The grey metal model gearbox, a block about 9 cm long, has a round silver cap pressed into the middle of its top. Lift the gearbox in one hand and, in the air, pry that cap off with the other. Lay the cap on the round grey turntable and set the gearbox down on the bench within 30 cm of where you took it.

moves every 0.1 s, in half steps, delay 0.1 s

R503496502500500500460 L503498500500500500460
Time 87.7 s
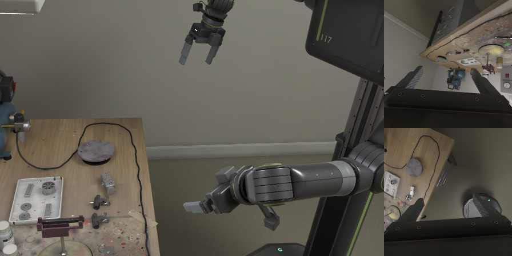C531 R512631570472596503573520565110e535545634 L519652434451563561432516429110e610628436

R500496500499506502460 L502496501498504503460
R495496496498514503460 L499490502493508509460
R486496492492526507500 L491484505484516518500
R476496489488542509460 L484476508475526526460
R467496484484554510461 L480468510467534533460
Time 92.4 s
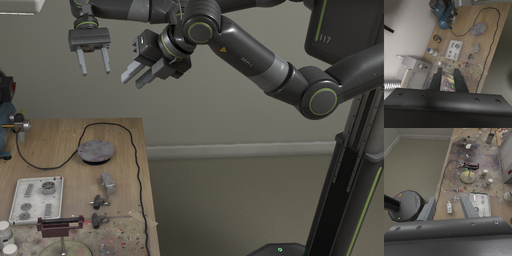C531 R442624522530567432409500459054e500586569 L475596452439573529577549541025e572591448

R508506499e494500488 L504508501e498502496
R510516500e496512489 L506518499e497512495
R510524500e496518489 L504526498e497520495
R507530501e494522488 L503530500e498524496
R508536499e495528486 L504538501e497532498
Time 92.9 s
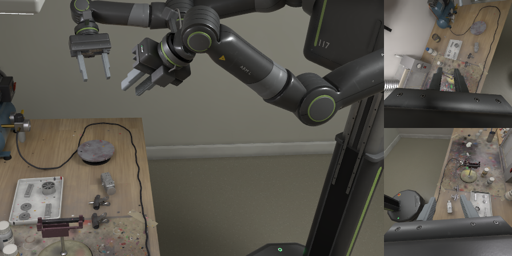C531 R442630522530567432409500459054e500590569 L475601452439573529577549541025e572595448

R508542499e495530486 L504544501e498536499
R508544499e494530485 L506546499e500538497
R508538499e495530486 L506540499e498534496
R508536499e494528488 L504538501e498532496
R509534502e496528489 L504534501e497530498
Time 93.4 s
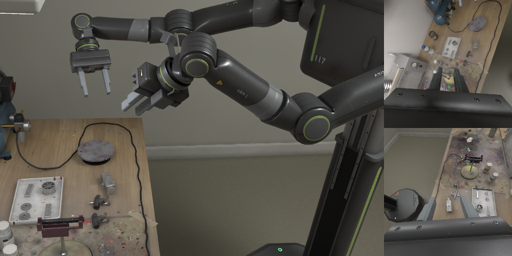C531 R442642522530567432409500459054e500601568 L475613452439573529577549541025e573607448

R509534502e496528489 L504536501e498530496
R507532501e496528489 L506534499e497530495
R508536499e496530489 L506538499e497532495
R508534499e496530489 L503536500e498530496
R508536499e496530489 L504538501e497532498
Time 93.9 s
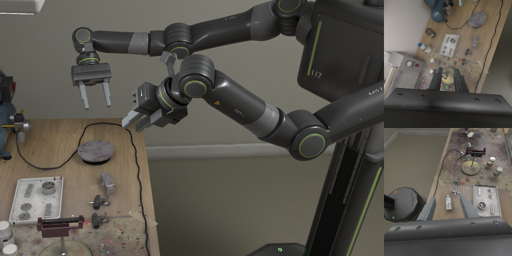C531 R442653522530567432409500459054e500611568 L475624452439573529577548541025e572618448

R507536501e496530489 L504536501e498532496
R509538502e496532489 L504540501e498534496
R510536500e496532489 L506538499e498534496
R508536499e496530489 L506536499e498532496
R508534499e496530489 L503534500e497530495
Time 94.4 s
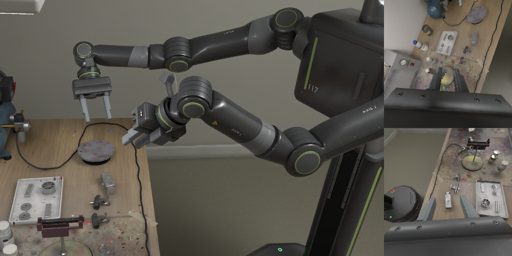C531 R442665522530567432409500459054e500625568 L475636452438573529577549541025e573631448

R508532499e496530489 L503536500e497530495
R507532501e495530491 L504534501e498532496
R507536501e496532489 L506538499e498534496
R507538501e496532489 L504540501e498534496
R508540499e496532489 L503540500e498534496
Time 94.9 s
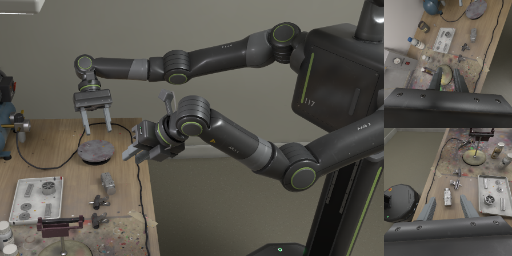C531 R442675522530567432409500459054e499634568 L475646452439573529577549541025e572640448

R508538499e496532489 L503538500e498534496
R507536501e497532490 L506538499e498534496
R507534501e496532492 L504536501e498534496
R507536501e496532489 L504538501e497534498
R507538501e497532490 L504538501e498534496
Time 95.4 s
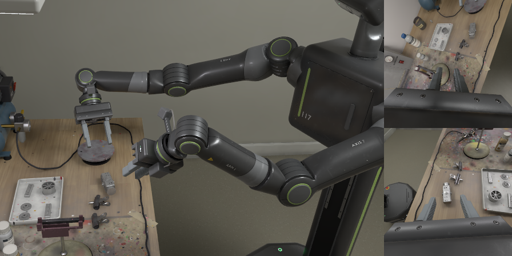C531 R442686522530567432409500459054e499645568 L475657452438573529577549541025e572651448

R508536499e497532490 L503538500e498534496
R508534499e497532490 L503536500e498532496
R507534501e497532490 L506536499e498532496
R507532501e496532492 L506532499e498532496
R507524501e497530495 L503526500e497528495
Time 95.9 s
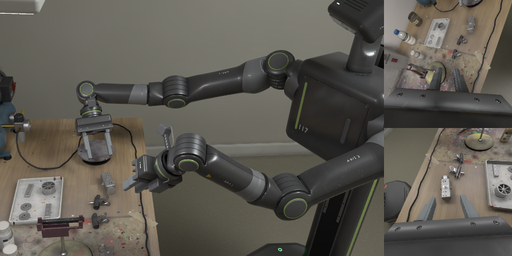C531 R442697522530567432409500459054e499656568 L475668452439573529577548541025e572662448

R507516501e496520492 L503518500e495518496
R506508499e496506492 L504510501e498508496
hold
hold
hold
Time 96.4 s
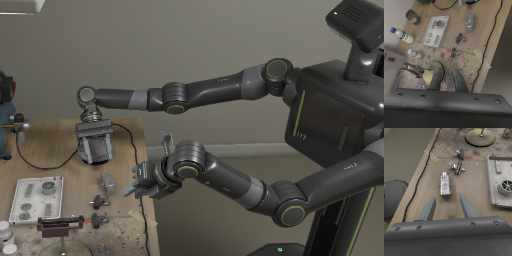C531 R442700522530567432409500459054e499662568 L475672452438573529577549541025e572667448

hold
R512504494
R520510488
R526522480
R528530474
R524530473
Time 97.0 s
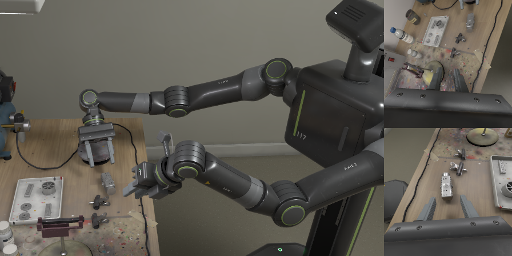C531 R445704520530567432409500459054e501667570 L475672452439573529577549541025e572667448

R517526478
R514520483
R510514487
R508504493
hold
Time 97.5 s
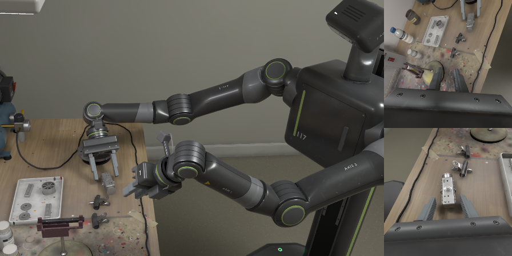C531 R448711514530567432409500459054e504673568 L475672452439573529577549541025e572667448

R504498501
hold
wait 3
R506496499
R508494499
hold
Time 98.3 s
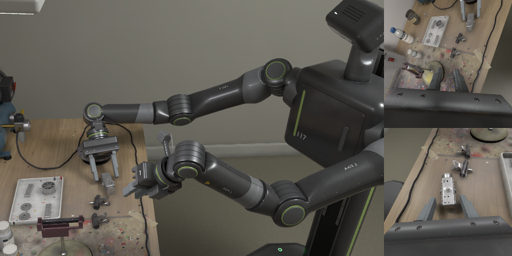C531 R449711514530567432409500459054e504673568 L475672452439573529577549541025e572667448

R507496501
hold
hold
R500498500500500500460
R497500500500500500460
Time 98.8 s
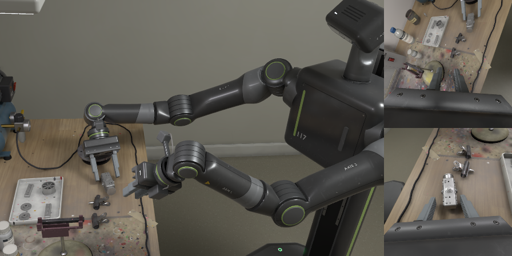C531 R449711514530567432409500459054e504673568 L475672452439573529577549541025e572667448

R500500500500500500460
hold
hold
R504496501500500500460
R504498501
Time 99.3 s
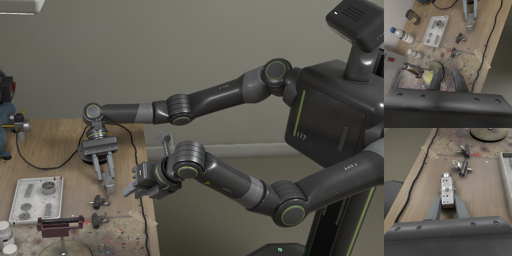C531 R448711514530567432409500459029e504672568 L475672452439573529577549541025e572667448

hold
hold
L503498500
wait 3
R503486500
R504470498
R505446497500500503500
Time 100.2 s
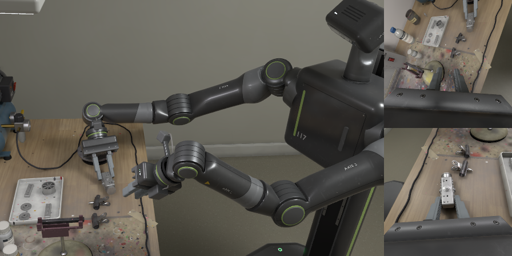C531 R448710514531567432409501459029e504672567 L475672452439574529577548541025e572667448

R507434491502500504500
R514436463505502514500
R519448434509502525500
R523464416513504533500 L502502501
R523472409513504535500 L498506503
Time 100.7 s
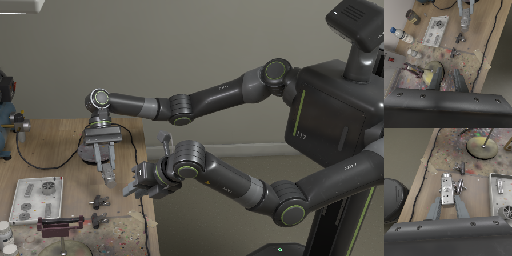C531 R450696504519575437409490460029e504673569 L475672452439573529577549541025e572667448

R523476409513502535500 L492512507
R522474410513502535500 L487518510
R523474412514504534500 L483522512
R523474412514504534500 L481524511
R520476419513502533500 L483522509
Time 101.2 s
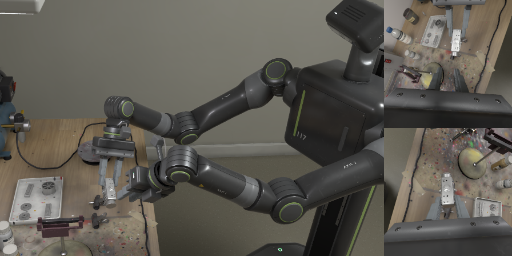C531 R456690478490585448415465460029e509680551 L470677454439574529577548541025e571666449

R517478432511502529500 L487518507
R514484453508502519500 L492510507
R511488470504502511500 L495506506
R505494487501500506500 L499502504
R502496497500500503500
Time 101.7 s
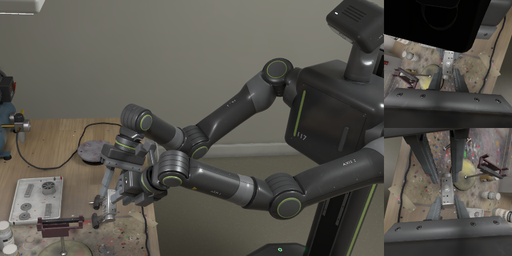C531 R459686464472585455422453458029e515682532 L467682456439574529577548541025e570664451

hold
hold
L496504505502500501500
L490510510503502500500
L489512511
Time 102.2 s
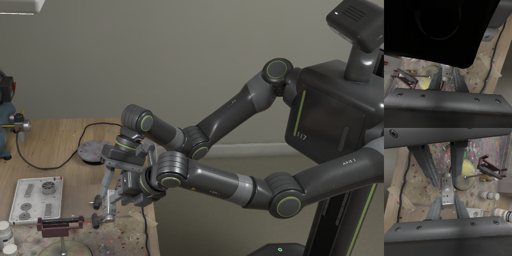C531 R459686464472585456422453458029e516682531 L465683457439573530578548541025e569662451

L490512510
R504496501 L494508508
L498506503
L502502501
hold
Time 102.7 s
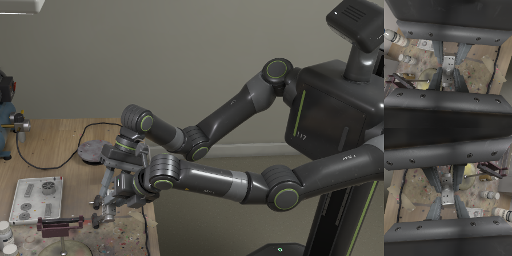C531 R459686464471585456422453459029e516682531 L462686458439573530578548541025e568658452

hold
L504500501500500500487
hold
hold
hold
hold
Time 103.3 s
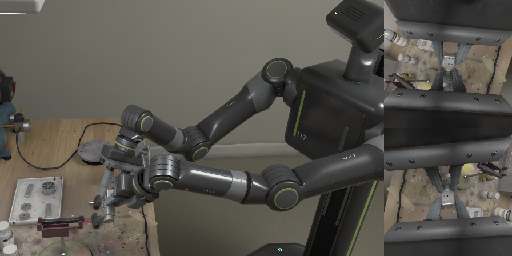C531 R459686464471585456422452459029e516682531 L462686458439574530578548541017e568658452

hold
L504498501502500501493
L504498501502500501504
hold
L506498499499498502500
hold
L504500501500500500500
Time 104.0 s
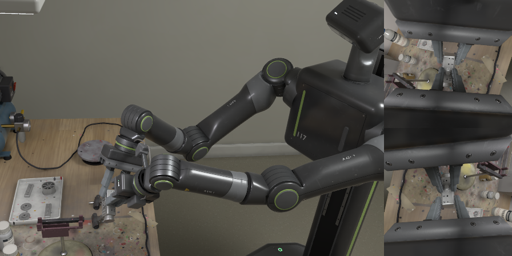C531 R459686464471585456422452459029e516682531 L462686458439573530577548541017e568659452

hold
hold
hold
L510492497
L514488495
L517484495
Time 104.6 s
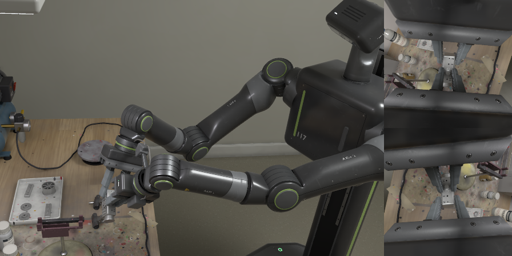C531 R459686464472585456422452459029e516682531 L463685458439573530578548541017e568660451

R503496502 L517480498502502504500
R499496512 L519470505508506509500
R496494525498500499500 L520460513515510514500
R494498546495498491500 L517456524521514519500
R496506563490496480500 L511456531524518524500
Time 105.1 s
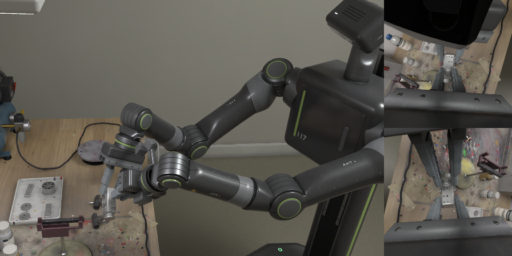C531 R458686467472585455422453458029e515682534 L466679459436568537576550541017e570665450

R500518574486496469500 L506456538527520527500
R506526576484494459500 L506456538529522528500
R509528576483492456500 L506456538529522528500
R509528576483494456500 L509458537529520528500
R509530576480494457500 L510458536529520528500
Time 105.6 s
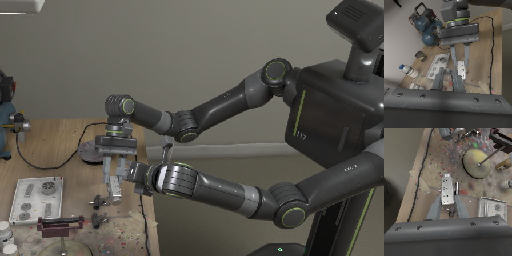C531 R458691486501583444413474459029e508681557 L467667469433538563571558541017e573669448

R509530573482494458500 L510456536529522528500
R506542561486494466500 L510458533526520525500
R507556543489496476500 L509464527524516521500
R507554521494498488500 L508474519518512516500
R505542507 L509482512511506511500
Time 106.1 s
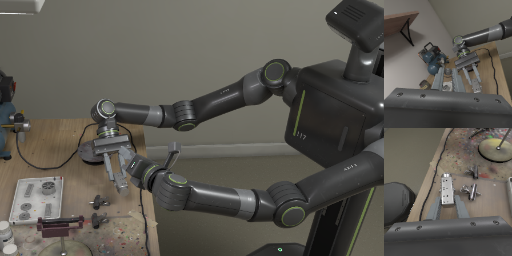C531 R459704504531568433410499456029e508680570 L468657478440504580564563544017e572668448

R504526501
R503514500500500500500 L508496503502502501500
R503504500 L506496502
hold
hold
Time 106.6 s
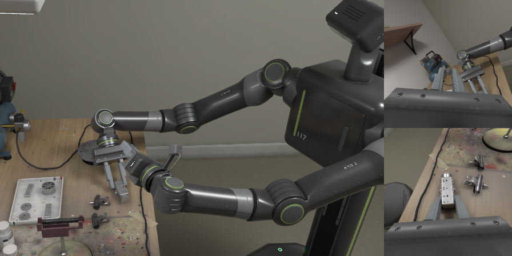C531 R460711505533567433410500456029e509682569 L469654480443497582562564545017e572667448

hold
hold
hold
L506496502
L508496503
hold
hold
hold
R503496500
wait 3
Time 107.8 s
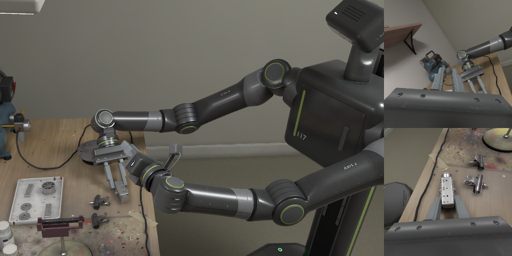C531 R460711505533567433410500456029e509682569 L469654480443497582562564545017e572667449

hold
hold
hold
hold
R504498501500500500517
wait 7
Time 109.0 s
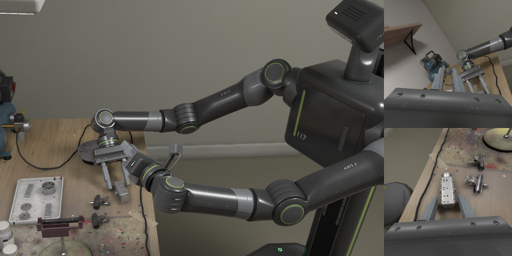C531 R460711505533567433410500456046e510682569 L469654480443497582562564545017e572667449

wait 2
R503494500
R499484504
R497468510
R496442515498502493500
R499422512498502483500
R504414495496506469500
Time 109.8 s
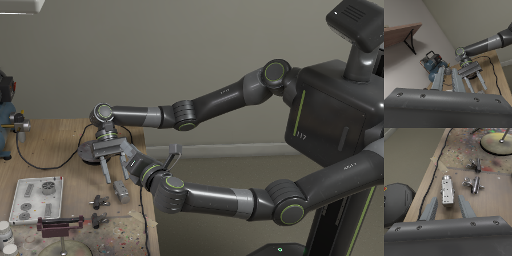C531 R458704507534566433410502456046e508679571 L469654480443497582562564545017e572667449

R511412476495508455500
R515416468494508449500
R516420467491510450500
R516420467491510450500
R516420467493510451500
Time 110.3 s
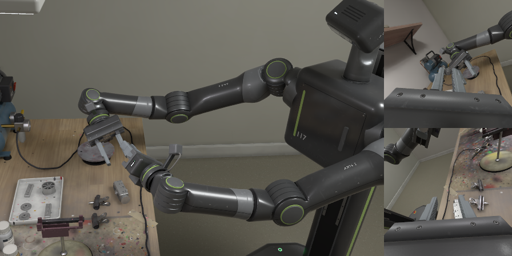C531 R460681501551544426415536462046e502668564 L469654480443497582562564545017e572667449

R514420465493510451500
R513422464493510451500
R518424458494508452500
R523432454493508457500
R527456455495506471500
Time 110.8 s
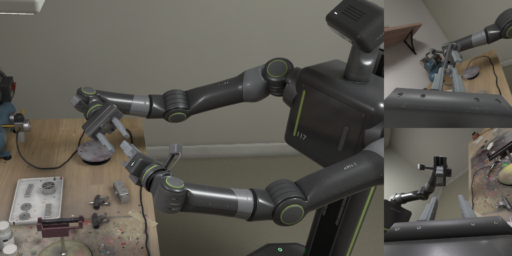C531 R463660491558513420437569465046e500665559 L469654480443497582562564545017e572667449

R529478459498504486500
R525490469
R519498479
hold
hold
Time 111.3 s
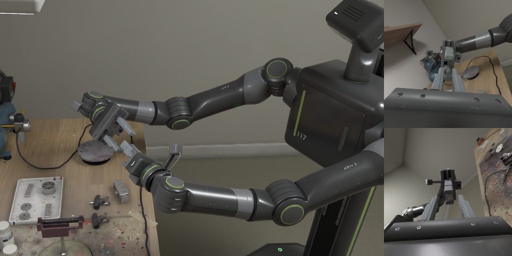C531 R469654481557503418446577466046e503670556 L469654480443497582562564545017e572667449

hold
hold
R504500498500498500460
R505500497498498499460
R505500497497500500460
R503500500499500502460
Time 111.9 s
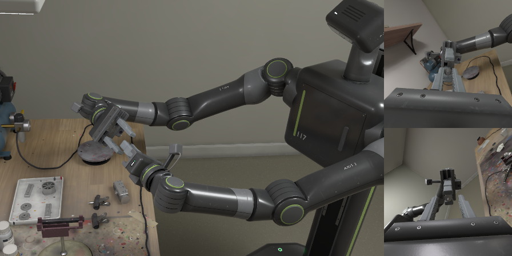C531 R469654481557502418447577465034e503670556 L469654480443497582562564545017e572667449

hold
hold
hold
hold
hold
